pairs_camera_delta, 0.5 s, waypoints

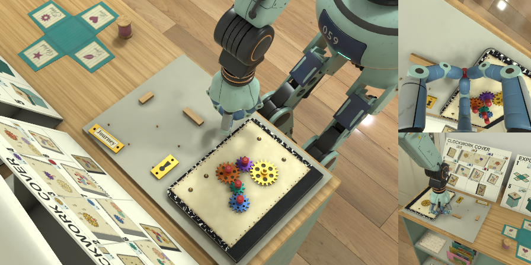R 62 -27 1034, -4 52 86, 70 63 -35, 8, tips 0 -12 132, 11 6 132, -10 6 132. Camera 1713, 3 -51 -86

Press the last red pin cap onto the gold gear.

position x=+45 y=+58 z=-54 rotation rx=-0.1 ry=+3.5 rz=+5.8 grip=-8 thumb thumb_x=+0 thumb_y=+6 thumb_z=-4 index index_x=-10 index_y=-6 index_z=-8 middle middle_x=+10 middle_y=-5 middle_z=-7
